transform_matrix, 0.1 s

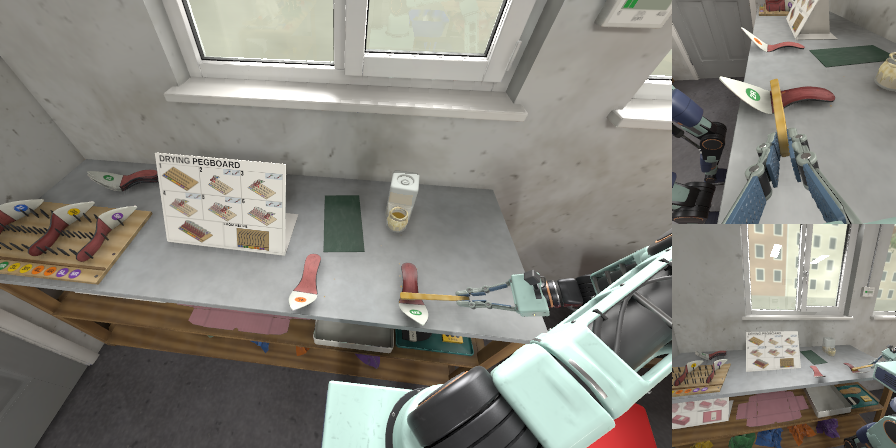R 381 -180 47, 11 84 -54, 97 2 23, 13. Base. Head 6 49. Camera -2 143 763, 66 7 -75, 10 -99 0
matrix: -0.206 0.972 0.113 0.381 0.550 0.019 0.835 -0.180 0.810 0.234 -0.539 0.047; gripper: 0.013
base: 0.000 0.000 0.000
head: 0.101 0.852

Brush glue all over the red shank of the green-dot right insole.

matrix: -0.209 0.972 0.111 0.380 0.549 0.023 0.835 -0.174 0.809 0.236 -0.538 0.031; gripper: 0.009
head: 0.098 0.850
